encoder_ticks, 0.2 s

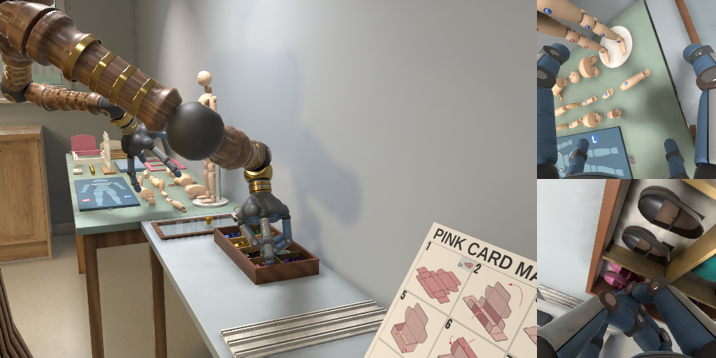R joints 28 58 -100 83 47 -103 78, 648 -174 34, -2 -47 -88, 96 -25 11, 0, tips 0 35 114, -9 -1 159, 0 -8 137, -23 1 180. L joints 107 69 -129 144 8 -81 165, 447 467 180, 52 35 -78, 45 -89 -10, 195, tips 0 110 179, 110 0 179, 0 -110 179, -110 0 179. Torso joints 461. Base. Camera 278 -1301 500, 30 93 -21, 95 -31 0
2363,2709,905,2994,2579,880,2936,0,0,35,114,-9,-1,159,0,-8,137,-23,1,180,3267,2833,577,3688,2135,1124,3926,195,0,110,179,110,0,179,0,-110,179,-110,0,179,461,0,0,2048

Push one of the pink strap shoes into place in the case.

2364,2709,906,2998,2580,878,2937,0,0,34,121,-21,0,146,0,-16,128,-19,0,179,3267,2833,576,3688,2134,1124,3926,195,0,110,179,110,0,179,0,-110,179,-110,0,179,461,0,0,2048
